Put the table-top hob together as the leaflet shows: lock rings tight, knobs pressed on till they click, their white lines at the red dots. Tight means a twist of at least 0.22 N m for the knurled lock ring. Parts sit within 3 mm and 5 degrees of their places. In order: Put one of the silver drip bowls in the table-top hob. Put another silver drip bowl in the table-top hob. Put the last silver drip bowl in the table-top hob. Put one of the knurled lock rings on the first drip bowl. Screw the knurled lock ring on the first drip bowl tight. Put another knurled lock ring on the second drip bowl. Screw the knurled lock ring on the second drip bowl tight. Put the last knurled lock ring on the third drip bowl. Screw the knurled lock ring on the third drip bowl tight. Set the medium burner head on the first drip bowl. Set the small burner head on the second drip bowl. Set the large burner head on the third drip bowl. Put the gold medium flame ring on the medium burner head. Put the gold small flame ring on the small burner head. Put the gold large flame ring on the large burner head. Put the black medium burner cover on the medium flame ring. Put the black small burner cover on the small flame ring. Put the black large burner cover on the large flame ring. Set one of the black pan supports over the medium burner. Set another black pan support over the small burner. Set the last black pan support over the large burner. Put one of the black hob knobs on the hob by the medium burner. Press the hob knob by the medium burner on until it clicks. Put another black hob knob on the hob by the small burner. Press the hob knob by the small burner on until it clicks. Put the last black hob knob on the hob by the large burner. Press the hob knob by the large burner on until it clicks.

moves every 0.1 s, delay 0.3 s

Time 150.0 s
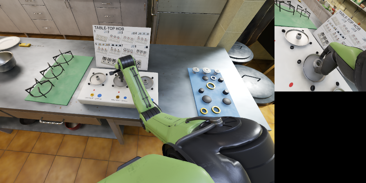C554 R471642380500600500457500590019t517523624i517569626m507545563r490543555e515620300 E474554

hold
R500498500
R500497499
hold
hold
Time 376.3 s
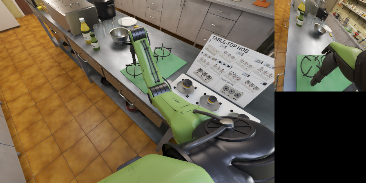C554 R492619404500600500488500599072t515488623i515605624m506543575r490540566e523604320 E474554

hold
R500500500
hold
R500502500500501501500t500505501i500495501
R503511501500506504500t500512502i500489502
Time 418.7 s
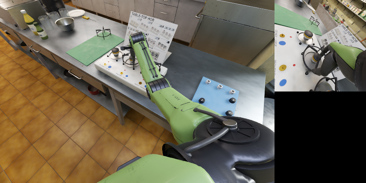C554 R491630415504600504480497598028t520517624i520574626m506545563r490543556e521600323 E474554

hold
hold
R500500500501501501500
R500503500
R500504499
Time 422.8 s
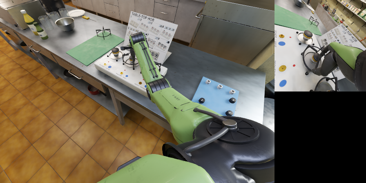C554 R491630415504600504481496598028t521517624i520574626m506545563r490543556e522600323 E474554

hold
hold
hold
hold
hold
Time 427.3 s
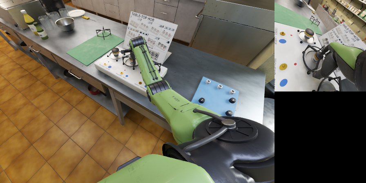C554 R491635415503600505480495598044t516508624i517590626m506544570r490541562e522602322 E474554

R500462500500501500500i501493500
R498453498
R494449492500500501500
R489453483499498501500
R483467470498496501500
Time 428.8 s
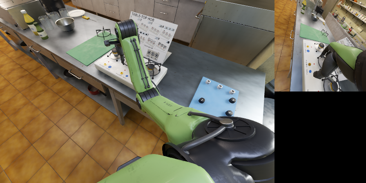C554 R474605384500600500462500593040t515509624i515585625m506544574r490540566e511605315 E474554

R499501499
R500505500e500505500
R500513501e500513500
R500521501e500520500
R500525500e500523499
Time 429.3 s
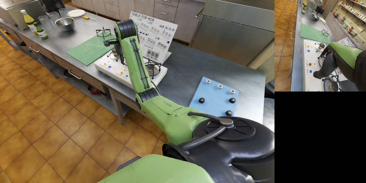C554 R474605384500600500462500593040t515509624i515585625m506544574r490540566e511606315 E474554

R500525500e501524498
R500522500e500522499
R500516499e499518502
Re498510502
hold
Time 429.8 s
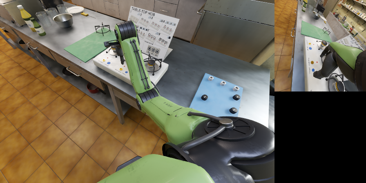C554 R474606384500600500462500593040t515509624i515585625m506544574r490540566e511606315 E474554

hold
hold
hold
hold
B504500505
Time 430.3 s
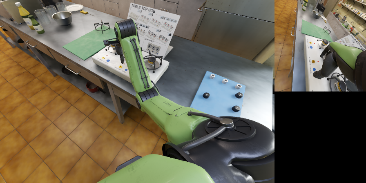C554 R474604384500600500462500593040t515509624i515585625m506544574r490540566e510605315 E474554

B510500513
B517500522
R497502503 B524501531
B532501541
B538502548
R498501501 B544502555
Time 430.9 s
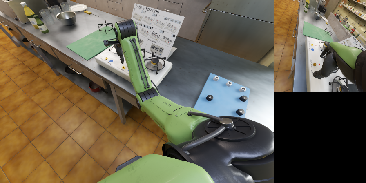C554 R474604384500600500462500593040t515509624i515585625m506544574r490540566e508605317 E474554

B549503562
B554503568
B557504573
B560504577
R498500499500499500500 B562505579
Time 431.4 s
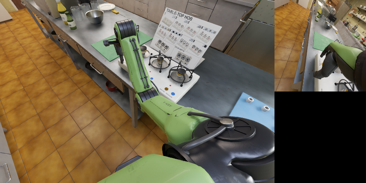C554 R473605384499600500462500593040t515509624i515585625m506544574r490540566e506605318 E474554

B565505581
R498500500500500500500 B566505582
B565505582
B564505582
B562505578
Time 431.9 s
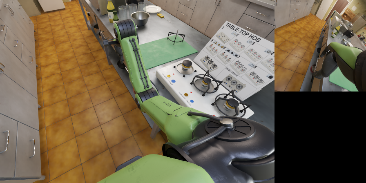C554 R473605384500600500461500592040t515509624i515585625m506544574r490540566e505605318 E474554

B560505574
B556504570
B552504564
R501499498 B547503559
B542503552
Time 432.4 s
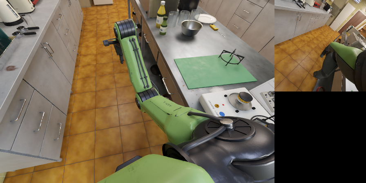C554 R473605384500600500462500592040t515509624i515585625m506544574r490540566e506605317 E474554

B535502543
B528502535
B521502527
R502499498 B515501518
R502499499 B508501508
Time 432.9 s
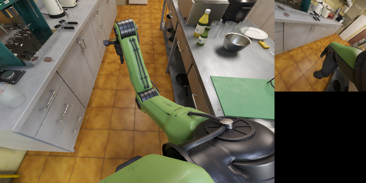C554 R474605383500600500462500592040t515509624i515585625m506544574r490540566e509605316 E474554

B503501501
B503501495
B506501488
R499500500500500500500 B510501479
B514501470
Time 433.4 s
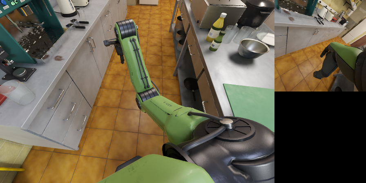C554 R474605384500600500462500592040t515509624i515585625m506544574r490540566e511605315 E474554

R501501501 B517500462
B520500454
B523500446
B526499439
R500500501 B528499431
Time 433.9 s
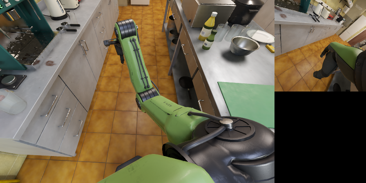C554 R474605384500600500462500593040t515509624i515585625m506544574r490540566e512605316 E474554

B531498425
B533498421
R501500500500501500500 B536497417
B537497414
B539496410
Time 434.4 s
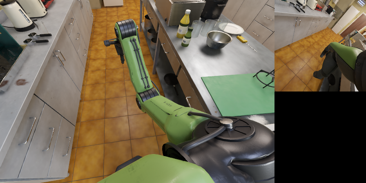C554 R474604384500600500462500593040t515509624i515585625m506544574r490540566e513605317 E474554

R501501500500500500500 B540496409
B541496409
B541495409
B541495409
B541495412
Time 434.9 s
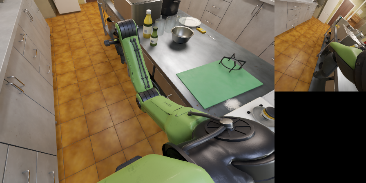C554 R475605384500600500463500593040t515509624i515585625m506544574r490540566e513606317 E474554

B541495415
B541495416
B540496419
R500499501 B538496423
R500499500 B536496426
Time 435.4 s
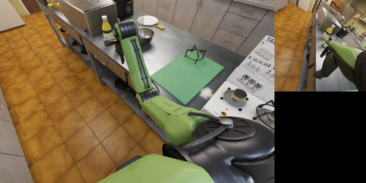C554 R475605384500600500463500593040t515509624i515585625m506544574r490540566e513606317 E474554

B534496430
B533497435
B530497440
B528497444
B525497449
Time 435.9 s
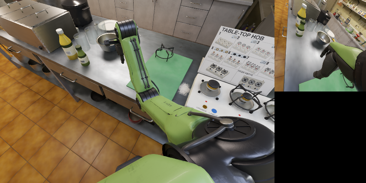C554 R474605384500600500463500593040t515509624i515585625m506544574r490540566e512605317 E474554

B522498457
R500500500 B519498463
R499500499 B516498469
B512498475
B509498482
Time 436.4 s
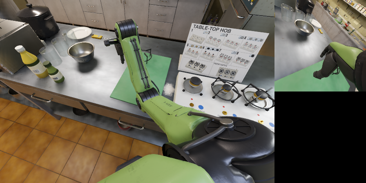C554 R474605384500600500463500593040t515509624i515585625m506544574r490540566e512605316 E474554

R500499499 B506498488
R499499499500499500500 B502498494
hold
hold
hold
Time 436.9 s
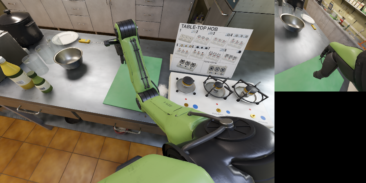C554 R474605384500600500463500593040t515509624i515585625m506544574r490540566e510605315 E474554

hold
hold
hold
hold
hold
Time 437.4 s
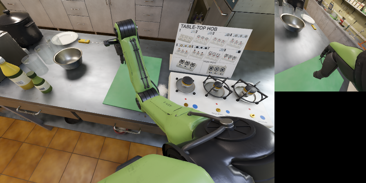C554 R474605384500600500462500592040t515509624i515585625m506544574r490540566e510605315 E474554

R502500511500502500500 B500500500
R505500523500505500500
R508500535500507500500
R509500542500507500500
R510499546501507500500
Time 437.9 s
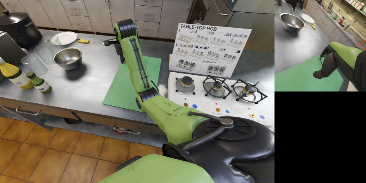C554 R474605387500600500464500593040t515509624i515585625m506544574r490540566e511603318 E474554

R510499546501506500500
R510499541501505500500
R508499532501503500500
R505499518
hold
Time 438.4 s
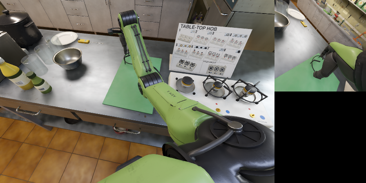C554 R479605409500600499475501597040t515509624i515585625m506544574r490540566e513588328 E474554

hold
hold
hold
hold
hold
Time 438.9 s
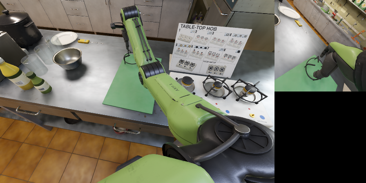C554 R480604416500600500477500597040t515509624i515585625m506544574r490540566e513584330 E474554

R500501500
hold
hold
R499500500
hold
hold
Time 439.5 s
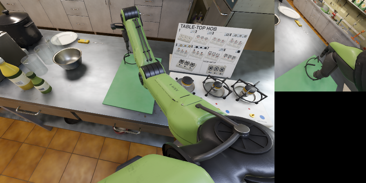C554 R480605416500600500477500597040t515509624i515585625m506544574r490540566e513584330 E474554

R506503502501495495500t500499500i500501501
R512507504503489490500
R516510505504486488500
R516511505504486488500
R515511505505486488500
R513514503506487488500
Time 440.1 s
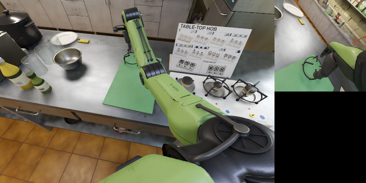C554 R485607417511599505464500593042t515508624i515586626m506544574r490540566e515585330 E474554

R512516503505490491500
R510518503504493493500
R508519502502496496500
R506520501501499498500
R503520501
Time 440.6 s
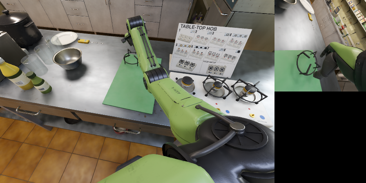C554 R492615420527595517446500584042t515508624i515586626m506544574r490540566e518591328 E474554

R501520500
R500512500
hold
hold
hold
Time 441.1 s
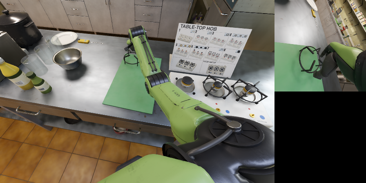C554 R494624421528594519445500584042t515508624i515586626m506544574r490540566e520595326 E474554

hold
R500509500
R500517500
R500520500
R500517500
R499510500
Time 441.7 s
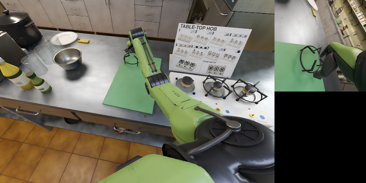C554 R494628421528594518445500584042t515508624i515586626m506544574r490540566e520595326 E474554

R499503500
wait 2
Rt500508500i500494500
Rt500511500i500490500
Rt500511500i500490500
Rt500497500i500488500
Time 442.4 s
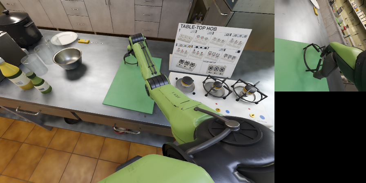C554 R494633421528594519445500584042t515508624i515586626m506544574r490540566e520596325 E474554

Rt500503499i500494499
Rt501518497i502482496m500500497r500500498
Rt503534492i504474492r500500497
Rt503536490i504471490m500500497
Rt503538489i504468489m500500497r500500497
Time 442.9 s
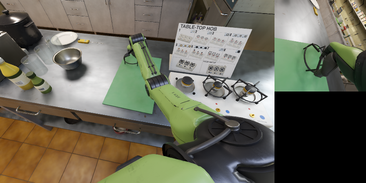C554 R494633421528594518445500584030t515514624i515574626m506544574r490540566e520596325 E474554

Rt503537489i504467488m500500497r500500497
Rm500500497
Rm500500497r500501497
hold
R500501499499500500500t504537489i498467488m500500497r500501497
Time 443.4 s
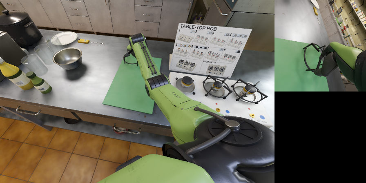C554 R494632421528594519445500584027t515517624i519574626m506544569r490540561e520597325 E474554

R500500499
R500495499t506536489m500500497r500501498e500495500
R500486500500500500500e500486500
R500477501e500479500
R500472500t502537489i505468489m500501499r500501500e500477501
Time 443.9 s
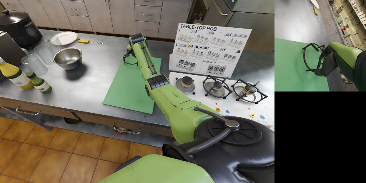C554 R494633420528594518445500584027t515516624i514573625m506544565r490542557e520596325 E474554

R500472499e500478501
R499475500e500479500
R499483500e500481499
R499492500t501536489i506468489e500488499
Re500496499
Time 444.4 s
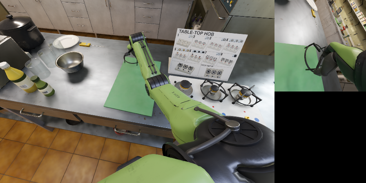C554 R494631421528594518445500584028t518517625i514573625m506545563r490543556e520595325 E474554

hold
hold
hold
R500488499
R500477499
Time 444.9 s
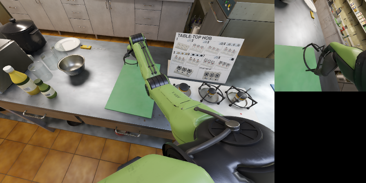C554 R494633421528594518445501584028t515517624i518574626m506545562r490543556e520596325 E474554

R500466500501501500500
R501461499
R506458498501502500500
R512459496501504500500
R519471494500506500500t506536489
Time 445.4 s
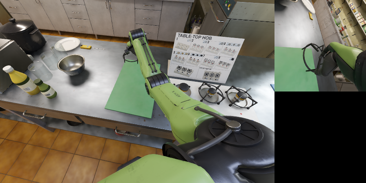C554 R494622421528594518446500584028t514517624i518574626m506545562r490543556e520593327 E474554

R523484494500506500500
R516495496500504500500
R506498498500502500500
hold
hold
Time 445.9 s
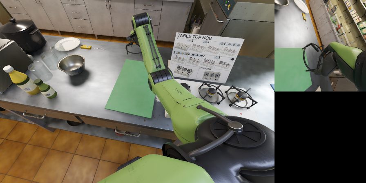C554 R502608418530594517453499588028t515517624i518574626m506545562r490543556e524592328 E474554

Rt506536489 B500500501
B497500506
B491500516
B485500527
B479499538
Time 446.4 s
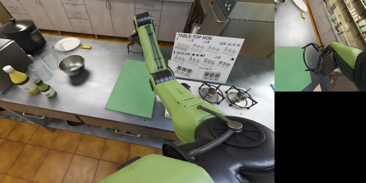C554 R503608418530594516453500588028t516517624i518574626m506545562r490543556e524592328 E474554

R498497497 B474499548
B469499556
B466498563
R500499499 B462498571
B459497575
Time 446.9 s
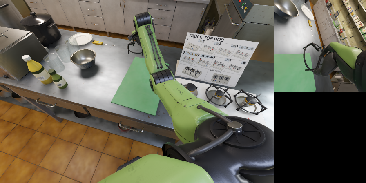C554 R503608418529594516453500588028t517517624i518574626m506545562r490543556e523592327 E474554

R499498499501500500500 B458497578
B457497580
B458497578
B459497577
B461497573
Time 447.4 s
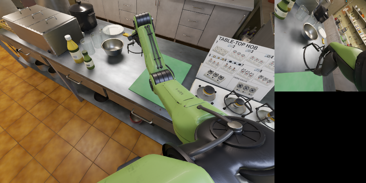C554 R502608418529594516453499588028t518517624i518574626m506545562r490543556e522592327 E474554

B463497567
B467498559
B472498551
R501500500 B477499542
B483499532
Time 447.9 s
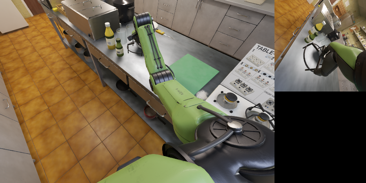C554 R502608418529594516453499588028t518517624i518574626m506545562r490543556e523592327 E474554

R500500501 B489499521
R500499501 B495499511
R501500501 B497499499
R501500501 B494499487
B489500474
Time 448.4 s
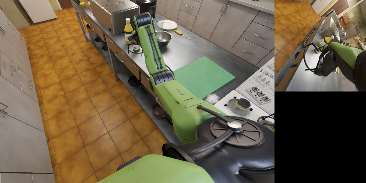C554 R503608418529594516453499588028t518517624i518574626m506545562r490543556e524593329 E474554

B484500461
R502496497 B479500450
B475501440
R501499499 B471501429
B468502423
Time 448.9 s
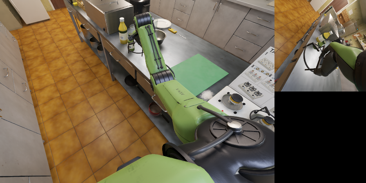C554 R503608418530594516453500588028t518517624i518574626m506545562r490543556e527593327 E474554

R501498498 B466502418
B465503414
R499498498500500501500 B465503415
B466503417
B467503421
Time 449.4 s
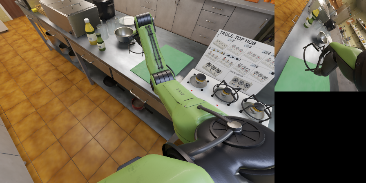C554 R504608418530594516454500589028t518517624i518574626m506545562r490543556e529593326 E474554

B469503425
B472503434
B475502443
R498499500 B479502454
R497499500 B484502465
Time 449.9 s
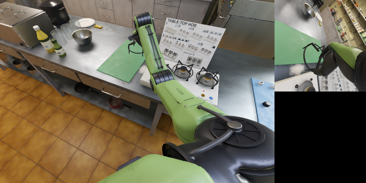C554 R503608418530594516454500589028t518517624i518574626m506545562r490543556e528593327 E474554

B490501477
R498500501 B495501490
R497500501
hold
hold
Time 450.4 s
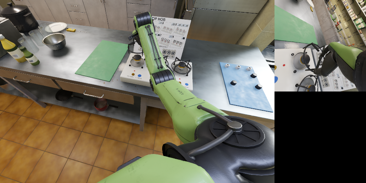C554 R503608418529594516454499589028t518517624i518574626m506545562r490543556e524592329 E474554

hold
hold
hold
hold
R498510499501498499500 B500500500
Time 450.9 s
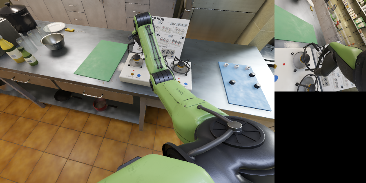C554 R503608418529594516454500589028t518517624i518574626m506545562r490543556e524592328 E474554

R496522499502495497500
R496535499502494497500
R497540500502495498500
R498538499502497499500
R499529499
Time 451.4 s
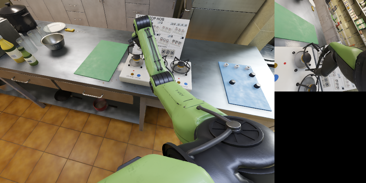C554 R502614418531593519450500586028t518517624i518574626m506545562r490543556e525597326 E474554

R499516499
R499505500
hold
hold
hold
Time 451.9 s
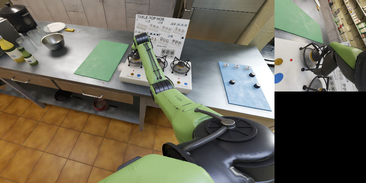C554 R502630418532592521447499585028t518517624i518574626m506545562r490543556e526602322 E474554

hold
R500498499
hold
R500498499
hold
